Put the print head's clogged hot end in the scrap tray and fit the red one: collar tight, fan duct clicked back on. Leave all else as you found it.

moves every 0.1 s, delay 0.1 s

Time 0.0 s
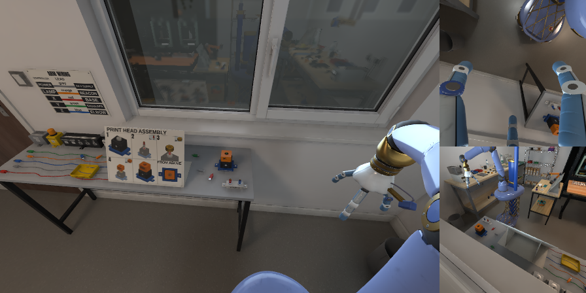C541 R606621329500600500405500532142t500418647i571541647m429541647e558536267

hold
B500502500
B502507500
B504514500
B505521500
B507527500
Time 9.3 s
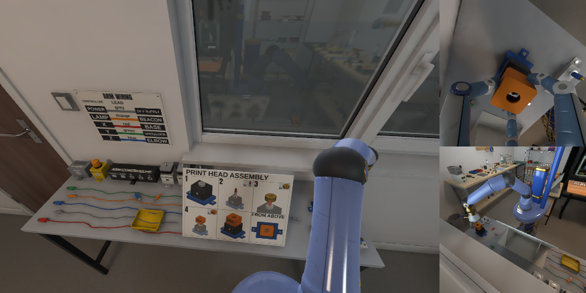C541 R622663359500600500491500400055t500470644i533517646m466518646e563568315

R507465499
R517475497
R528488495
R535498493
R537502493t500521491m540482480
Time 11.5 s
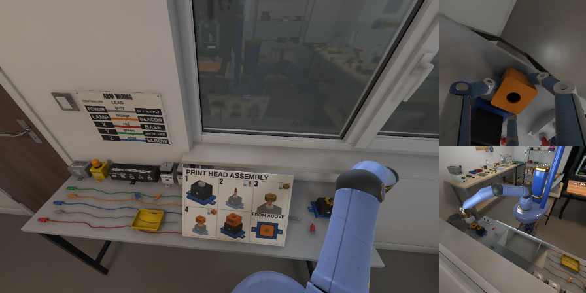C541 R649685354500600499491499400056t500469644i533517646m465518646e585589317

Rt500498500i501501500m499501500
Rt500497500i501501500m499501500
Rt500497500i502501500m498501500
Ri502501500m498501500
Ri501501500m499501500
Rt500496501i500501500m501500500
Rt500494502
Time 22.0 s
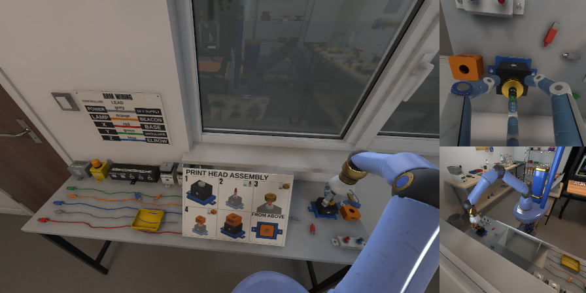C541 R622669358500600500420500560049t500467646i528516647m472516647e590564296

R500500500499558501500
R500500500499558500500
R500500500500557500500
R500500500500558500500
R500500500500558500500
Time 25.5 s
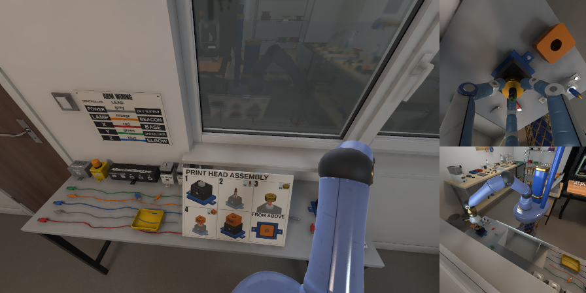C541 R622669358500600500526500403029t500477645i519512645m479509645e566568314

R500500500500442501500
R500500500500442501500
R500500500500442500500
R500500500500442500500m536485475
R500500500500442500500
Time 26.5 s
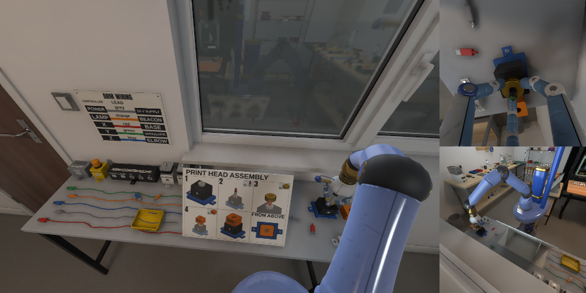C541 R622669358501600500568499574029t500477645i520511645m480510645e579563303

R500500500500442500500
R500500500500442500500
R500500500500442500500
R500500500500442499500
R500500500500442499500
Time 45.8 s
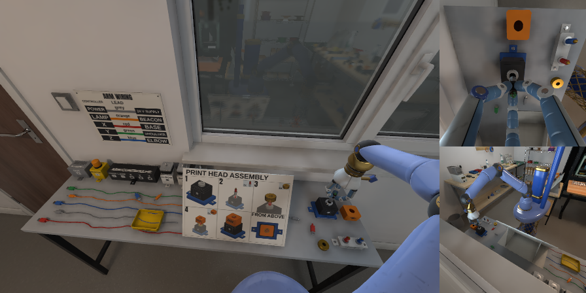C541 R622656358500600500444500417008t500490646i510506646m488507646e599565286

R477451492
R468454490
R464457489
R463458489
R461460489
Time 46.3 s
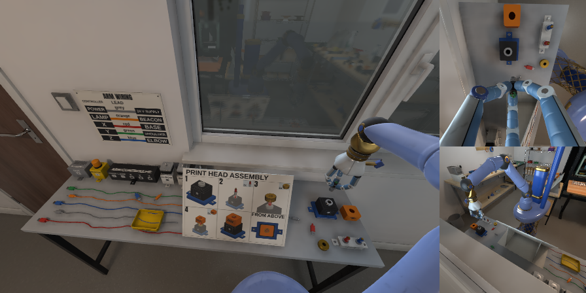C541 R609632354501600500444501417008t500490646i510506646m488507646e588551278

R458462489
R456464489
R454467490
R451471490
R449474491
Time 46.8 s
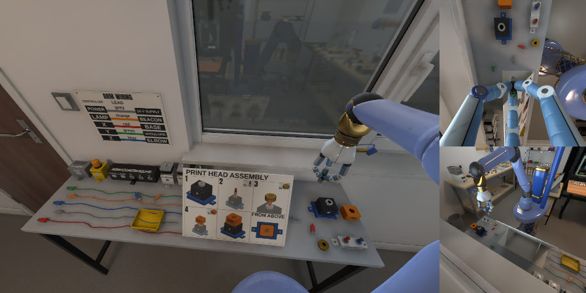C541 R587612349501600500444501417008t500490646i510506646m488507646e571540269

R447478491
R446481492
R444485493
R444489494
R443493494
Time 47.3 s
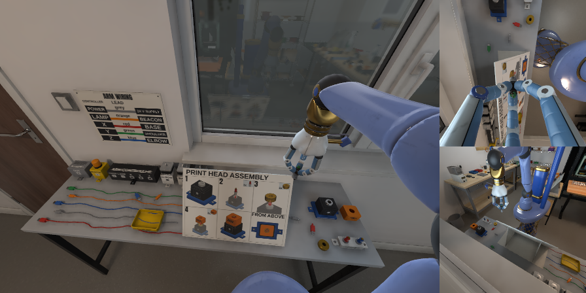C541 R559601344501600500444501417008t500490646i510506646m488507646e555535263

R442496495
R442498495
R443499495e501502508
R443499495
R443500496
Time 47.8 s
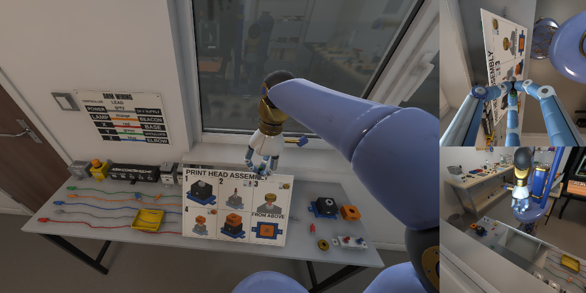C541 R529599342501600500444501417008t500490646i510506646m488507646e550535263

R443500496m510493494
R443500496
R443502496
R443504497
R444507498
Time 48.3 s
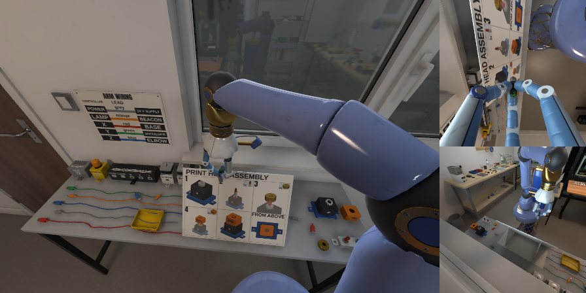C541 R498599339501600500444501417008t500490646i510506646m488507646e550538277

R444511498
R445515499500500502500
R446519500
R449523501500500501500
R450527501
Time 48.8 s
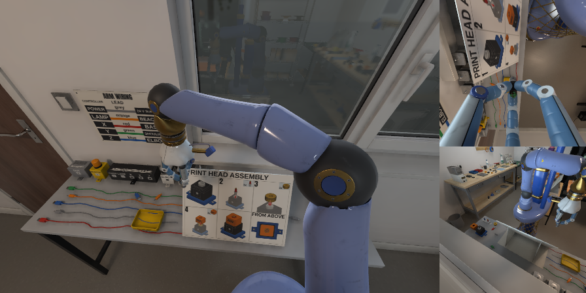C541 R469606339500600500444500417008t500490646i510506646m488507646e536547294

R452531503
R455534504
R458538505
R461541506
R464543507
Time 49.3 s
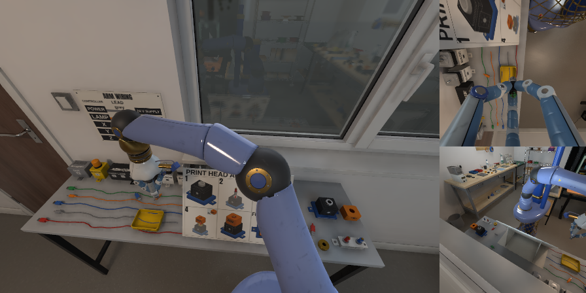C541 R444622340501600499444500417008t500490646i510506646m488507646e516561305

R466545507
R467546507
R470547507
R477549506
R485547505
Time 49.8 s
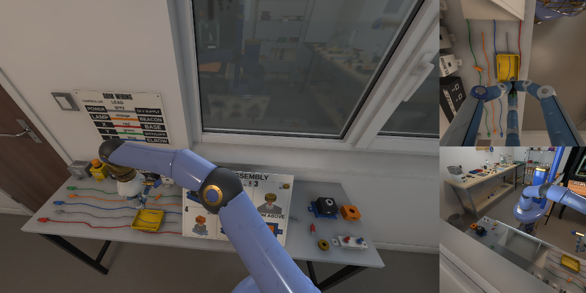C541 R426646342501600499444500417008t500490646i510506646m488507646e498580308

R493537504e494522508
R498526503e500513507
R501513502
hold
hold
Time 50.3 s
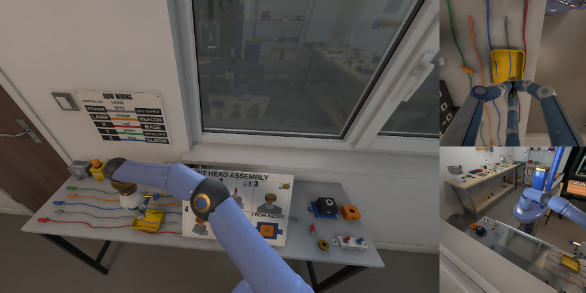C541 R421664343500600500444500417008t500490646i510506646m488507646e494590310

hold
hold
R502513503
R503526506
R502532505
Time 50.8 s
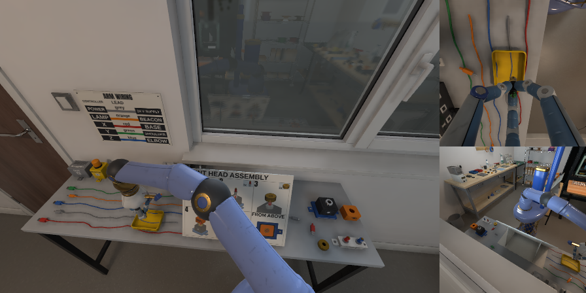C541 R422667345500600500444500417008t500490646i510506646m488507646e495590311

R502529502
R501522501
R500514501
R500506500
hold
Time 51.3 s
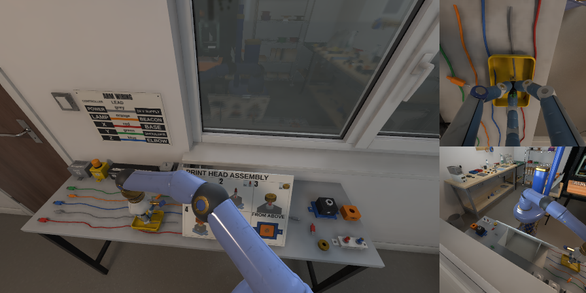C541 R422679346500600500444500417008t500490646i510506646m488507646e494597312

hold
R500500500
Rt500506497i492495496m508495496
Rt500502499i497498499m503498499
Rt500499500i501500500m499500500
Rt500499500i501501500m499501500
Rt500498500i502501500m498501500
Rt500498500i502501500m498501500
Rt500493500i505503500m495503500
hold
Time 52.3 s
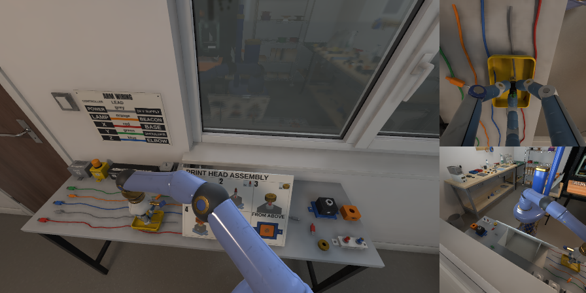C541 R422679346500600500444500417014t500486646i513507646m486508646e494597313

Rm498502500
Rt500498500
hold
hold
R500486500
R500470500t500496500i503502500m497501500
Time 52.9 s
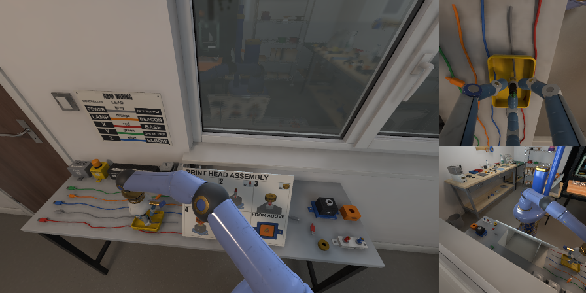C541 R422679346500600500444500417023t500481646i517510646m483510646e494597313

R501456500
R502449500t500497500
R509446502
R518447503
R527450505
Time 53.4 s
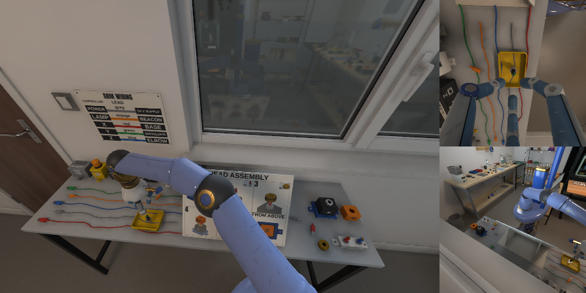C541 R425654346499600501444500417030t500477646i520512646m480511646e497586310

R532453506
R534454506499501499500e529474500
R535455506
R536456506
R538458505
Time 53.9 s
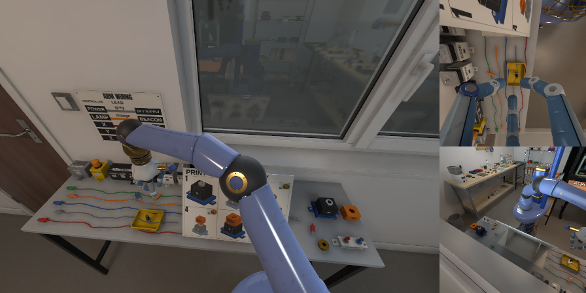C541 R442630349500600500443500418030t500477646i520512646m480511646e511570309

R541460504
R544463504
R547466503
R549470501500501500500
R551474500
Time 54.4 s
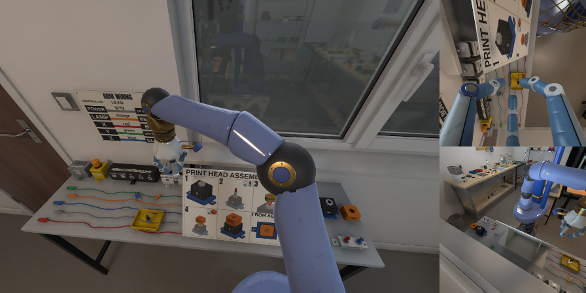C541 R464610351499600500443500418030t500477646i520512646m480511646e528557304

R553478499
R555482498
R556486497
R557490496e529485473
R557494496
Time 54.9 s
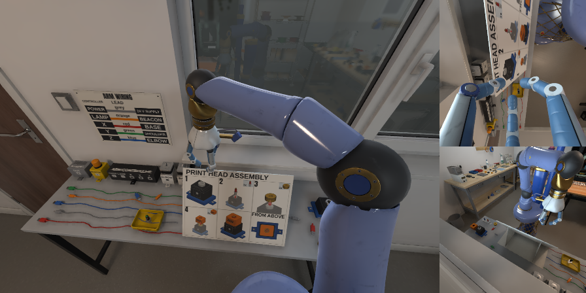C541 R492600350499600501443500418030t500477646i520512646m480511646e546545291

R558497495499501499500
R558498494
R557499493
R557500494
R557500494500500499500
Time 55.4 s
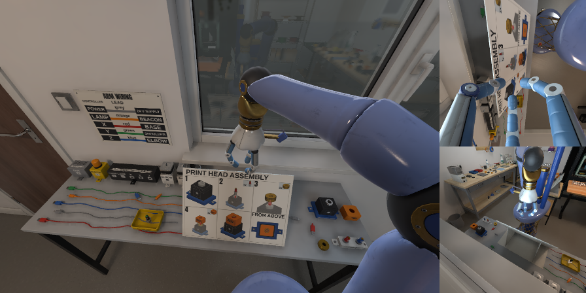C541 R522599346499600500442500419030t500477646i520512646m480511646e555538274

R557500494
R557501493
R557502493500501499500
R557504493
R556506492
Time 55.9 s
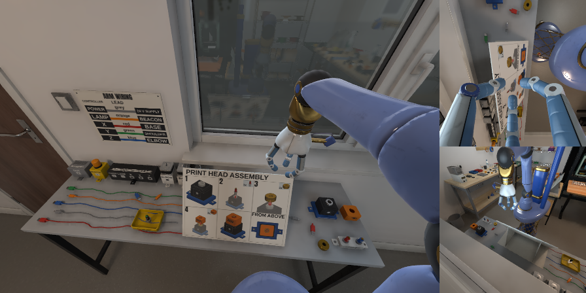C541 R552600343499600500441500419030t500477646i520512646m480511646e553535262

R556511492
R554515491
R552519490
R550523489500501499500
R548527488e523504499
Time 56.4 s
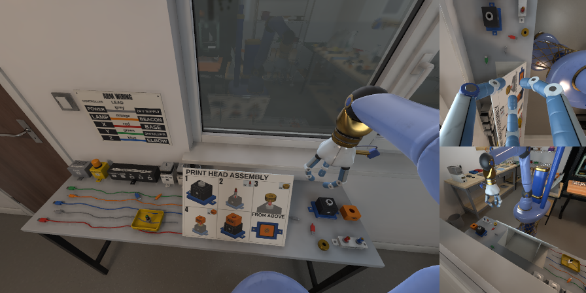C541 R581607338499600500441499419030t500477646i520512646m480511646e558535260

R546531488
R543535488
R540538488
R537540487500501499500
R535542487
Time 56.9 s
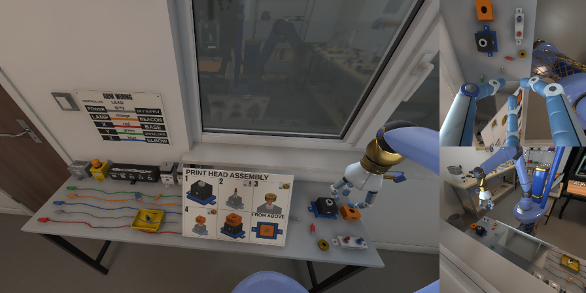C541 R604625331499600500441499420030t500477646i520512646m480511646e572539260

R532544487
R531546487
R530546487
R528547488e533520499
R523547491e534523498
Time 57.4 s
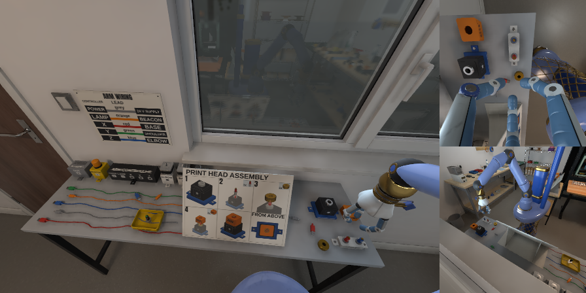C541 R621649324499600499440499420030t500477646i520512646m480511646e587546261

R516546494501501499500e529522502
R508537497e518516505
R502525500e510510506
R499513501
hold
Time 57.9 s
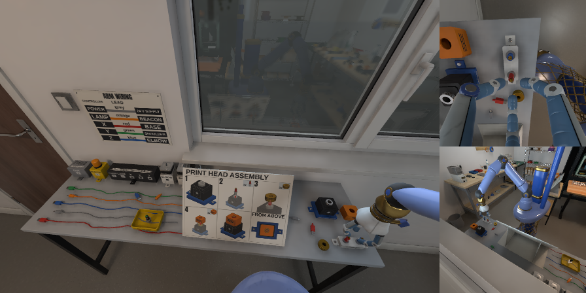C541 R627668322499600500440499420030t500477646i520512646m480511646e601556263

hold
R500499500
hold
hold
R500508501t500502500i498499500m501499500
R500517502t500504500i497498500m503498500
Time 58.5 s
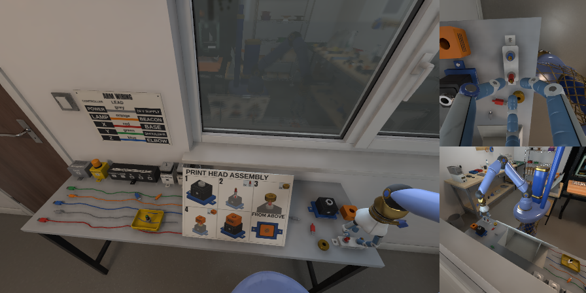C541 R626669322500600500440500420030t500477646i520512646m480511646e601556263

R499520502
R499517502t500502499i497498499m503499499
R499514501t500505498i493496497m507496497
R500511500t500501500i499500500m500501500
R500506499t500503499i496498498m503498499
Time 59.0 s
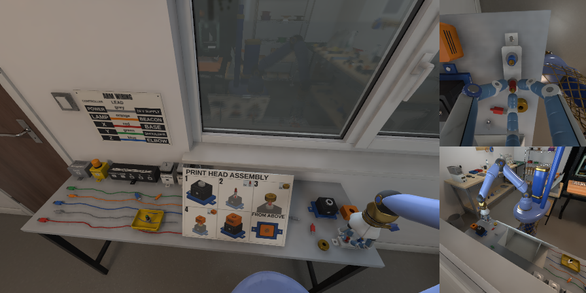C541 R626678323499600500440500420018t500483645i514508645m485508645e604560266

R500502500t500505498i493496497m506497497
Rt500498501i502501501m499501501
Rt500499502i502501503m498501503
Rt500497501i503502502m497502502
Rt500504498i495497498m504497498
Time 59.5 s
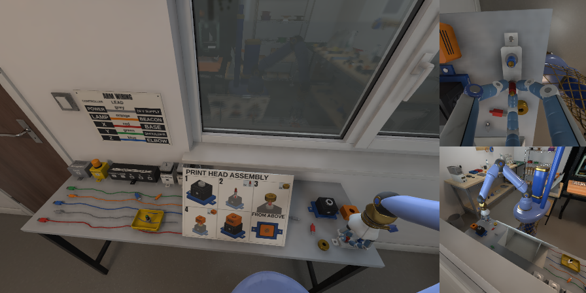C541 R626679323500600500440500420018t500483646i514508646m485509646e605561267

Rt500502500i499499500m501499500
Rt500503501i497498501m502499501
Rm501500502
Rt500503501i497498501m503498501
Rt500505500i496497500m504498500
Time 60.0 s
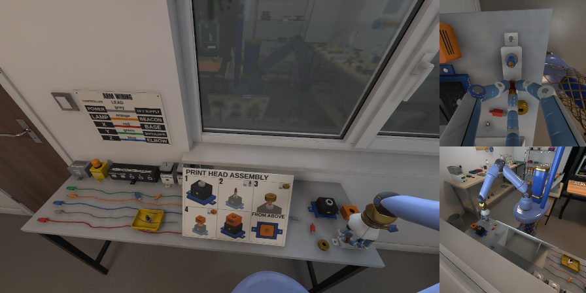C541 R626679323500600500440500420012t500486646i511507647m487508647e605561267

Rt500503500i499499500m501500500
Rt500503498i495497497m505497497
Rt500506496i490494494m510494494
Rt500509494i486492491m513492491
Ri487493492m513493493
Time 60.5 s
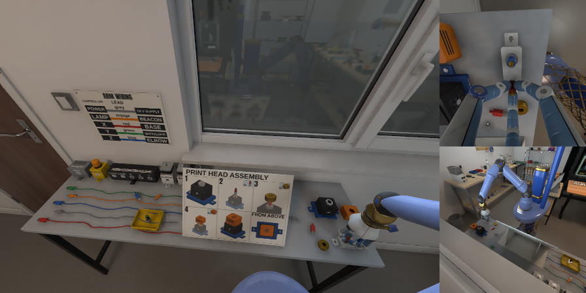C541 R626679323500600500440500420008t500488646i510505647m489507646e605561267

Rm512493493
Rt500509496i488494493
hold
hold
R500491500
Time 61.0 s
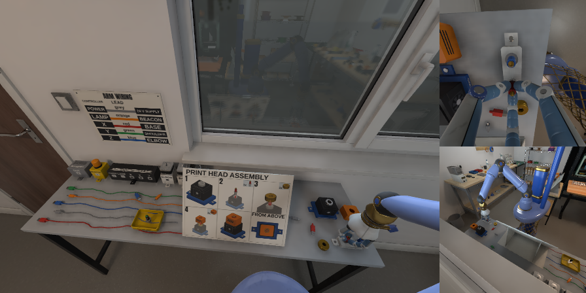C541 R626679323500600500440500420008t500488646i509505646m489506646e605561267

R500482500
R500475500500499500500
R500472501
R499466505500497500500
R499462511500496500500
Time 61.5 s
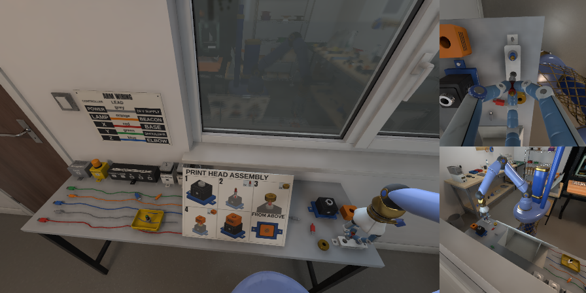C541 R626669323500600500440500420008t500488646i509505646m489506646e601557264

R497469523499495500500
R496480535499494500500
R494491546500493501500
R494497550500493501500
R494501549500493500500
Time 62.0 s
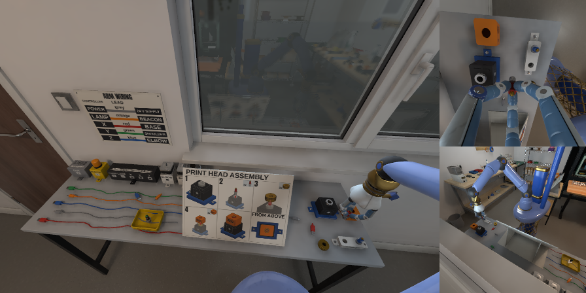C541 R624656340499600500450499414008t500488646i509505646m489506646e599557269

R494502545501494499500
R495501534501496499500
R498500522501497500500
R499500510
hold
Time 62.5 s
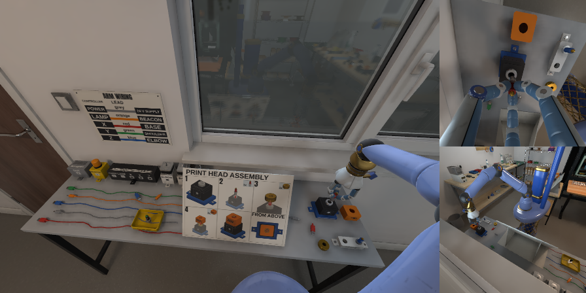C541 R622656358499600500457499410008t500488646i509505646m489506646e602566284

R500500500
hold
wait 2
R501505500
R501511500
R501512499
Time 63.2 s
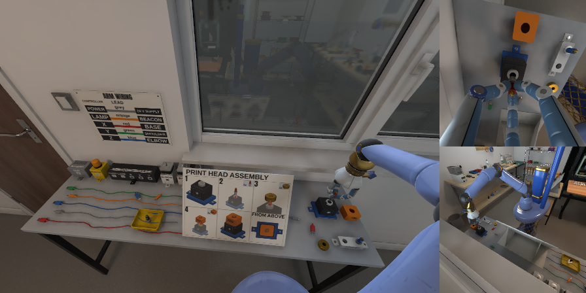C541 R622657358500600500457500410008t500488646i509505646m489506646e602567285

R500509499
R500509500
R499511500
R500513500
R500512500
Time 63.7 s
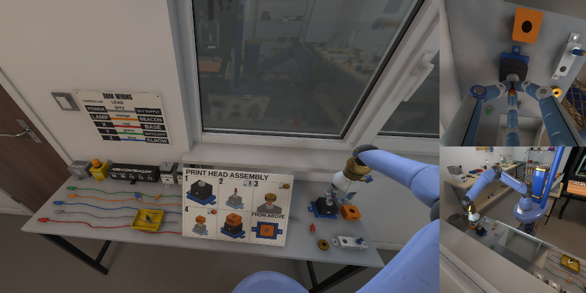C541 R622663358499600500457500410008t500488646i509505646m489506646e603569286

R500507500
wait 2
Rt500505498i494496497m506497497
Rt500501500i499500500m501500500
Rt500499500i501501500m499500500
Rt500498500i501501500m499501500
Rt500498499i502501499m498501499
Rt500497500i502501500m498501500
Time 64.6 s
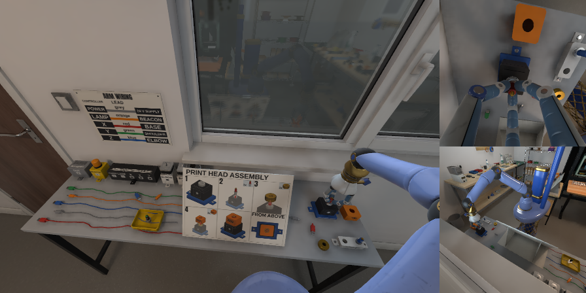C541 R622666358500600500457500410012t500486647i511506647m487507647e604570286

Rt500496500i506503500m496502500
R500500500m497502500
Ri504502500m498501500
Rt500499500
hold
hold
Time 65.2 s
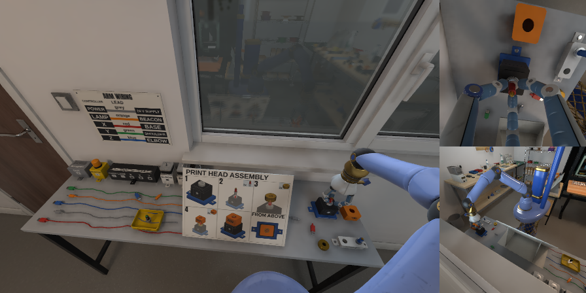C541 R622667358500600500457500410021t500482646i516509646m484509646e604570287

R500488499t500494500i505503500m495503500
R499478498t500488500i510506500m490506500
R496477491t500485500i513508500m487508500
R492484483
R487491472t500494500
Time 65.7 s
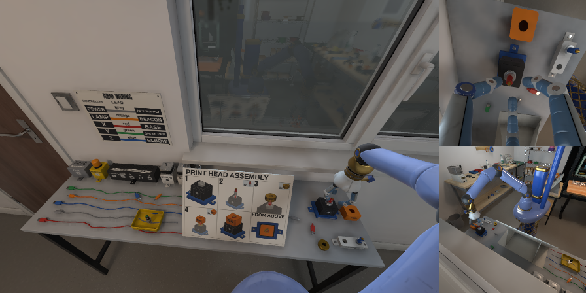C541 R621659356500600500457500410045t500469646i526515646m474515646e602566284

R483498462
R480501456499500500500
R478502454i501500500
R478504454e485479470
R480508456e492486469
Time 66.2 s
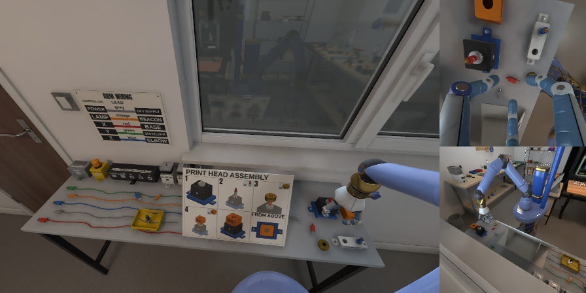C541 R611659335501600500457501410053t500465647i530517647m470517646e595553270

R484517464e499494479
R488527474e504501493
R493537485e512510506
R497540493
R499533498
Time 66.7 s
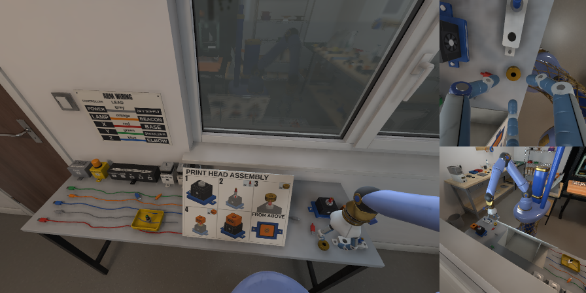C541 R605672320500600500457500410054t500465646i530517647m470517646e595551263

R499521500
R499510500
R500503500
hold
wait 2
R500508500t500501500i498499500m501499500
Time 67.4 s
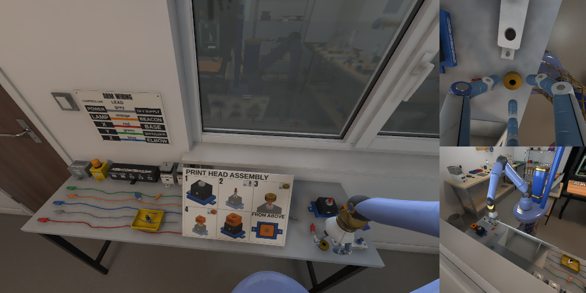C541 R604680320500600500457500410054t500465646i530517647m470517646e599556267

R500516500t500505499i494497499m506497499
R500517500t500501500i499499500m501499500
R500514500t500505499i494497499m505497499
R500508500t500499501i501501501m499501501
hold
